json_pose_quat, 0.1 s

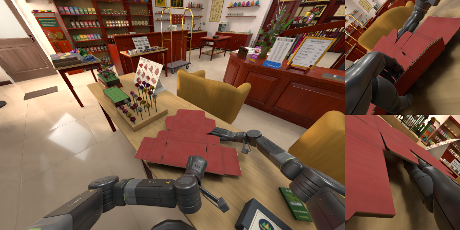R 586 -277 763, 20 33 -92, 48 78 39, 29, tips 55 104 74, 26 143 97, 4 153 102, -17 145 97, -40 123 85. L 344 -111 859, 27 -7 -96, -86 42 -28, 34, tips 15 -22 124, 21 -72 126, 4 -71 125, -12 -72 121, -27 -74 109. Base. Head 2 38. Camera 97 0 1399, 77 2 -64, 3 -100 0
{"right": {"position": [0.586, -0.277, 0.763], "rotation": [0.054, 0.265, 0.943, 0.193], "gripper": 0.029, "thumb": [0.055, 0.104, 0.074], "index": [0.026, 0.143, 0.097], "middle": [0.004, 0.153, 0.102], "ring": [-0.017, 0.145, 0.097], "little": [-0.040, 0.123, 0.085]}, "left": {"position": [0.344, -0.111, 0.859], "rotation": [0.096, -0.528, 0.837, -0.105], "gripper": 0.034, "thumb": [0.015, -0.022, 0.124], "index": [0.021, -0.072, 0.126], "middle": [0.004, -0.071, 0.125], "ring": [-0.012, -0.072, 0.121], "little": [-0.027, -0.074, 0.109]}, "base": [0.000, 0.000, 0.000], "head": [0.030, 0.658]}

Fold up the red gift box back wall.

{"right": {"thumb": [0.055, 0.105, 0.074], "middle": [0.005, 0.153, 0.101], "ring": [-0.017, 0.145, 0.098], "little": [-0.041, 0.125, 0.084]}, "left": {"position": [0.331, -0.106, 0.887], "rotation": [0.080, -0.550, 0.824, -0.111]}}
